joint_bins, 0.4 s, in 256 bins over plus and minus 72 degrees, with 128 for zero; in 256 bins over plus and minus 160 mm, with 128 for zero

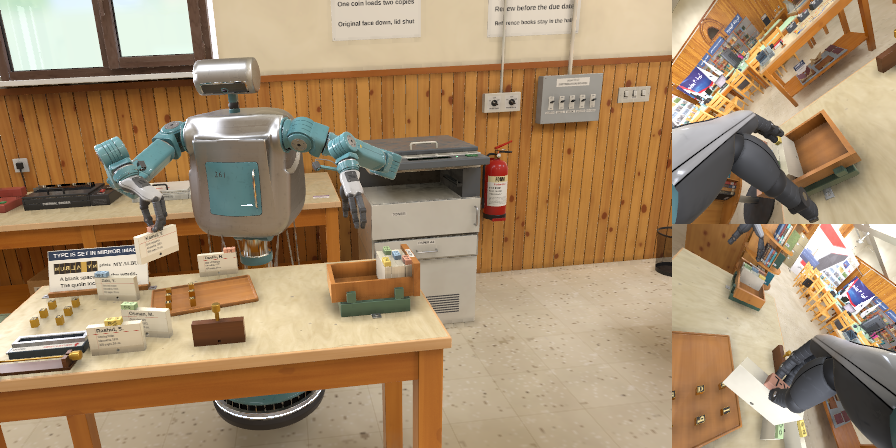R joints 72 5 -35 67 62 -90 -32, 572 -21 256, 0 0 -100, 30 95 0, 13, tips 15 33 124, 21 60 125, 4 61 125. L joints -29 62 47 136 49 -90 51, 346 469 220, 0 0 -100, -85 -52 0, 96, tips 15 12 123, 21 -106 124, 4 -106 125. Torso joints 346. Base. Camera 1682 778 631, -92 -25 -30, -24 97 -5

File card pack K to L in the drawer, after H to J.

128 128 128 128 128 128 128 0 128 128 128 128 128 128 128 128 128 128 128 128 128 128 128 128 255 128 128 128 128 128 128 128 128 128 128 126 184 149
